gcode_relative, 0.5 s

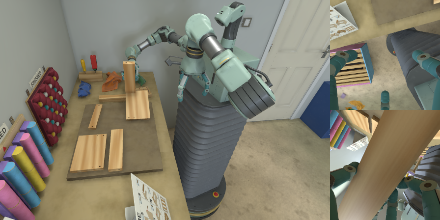R 382 -411 251, 28 89 -35, -96 29 -1, 54, tips 0 -56 146, 11 23 141, -10 23 140. L 316 157 486, 0 0 -100, 0 -100 0, 108, tips 0 62 147, 54 -31 147, -54 -31 147. Base. Camera 695 688 900, -36 -69 -63, -91 42 6

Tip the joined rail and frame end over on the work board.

T1 G91 G1 X10.2 Y34.4 Z31.5 A-17.7 B5.3 C-0.7 S39.6
T1 M100 (index) -0.7 -0.4 -1.2
T1 M100 (middle) -1.7 -0.7 0.6
T2 G91 G1 X0.0 Y-0.5 Z0.1 A0.0 B0.0 C0.0 S108.2
